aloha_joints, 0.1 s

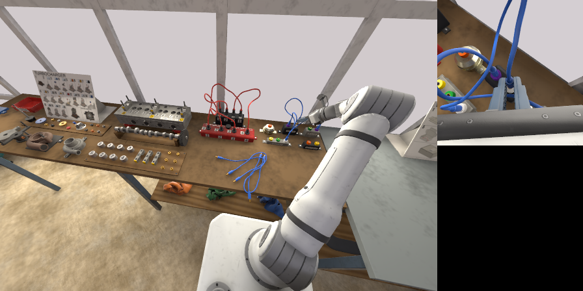R joints 27 47 78 52 54 -104, 734 -190 115, 46 48 -75, 71 -70 0, 11. Torso joints 495. Base. Head 10 50. Camera 0 163 672, 63 11 -77, 17 -98 0
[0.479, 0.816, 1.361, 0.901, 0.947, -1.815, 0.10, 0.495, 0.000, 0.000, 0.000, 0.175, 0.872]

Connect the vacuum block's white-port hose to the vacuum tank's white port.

[0.484, 0.819, 1.376, 0.934, 0.943, -1.850, 0.00, 0.495, 0.000, 0.000, 0.000, 0.173, 0.872]
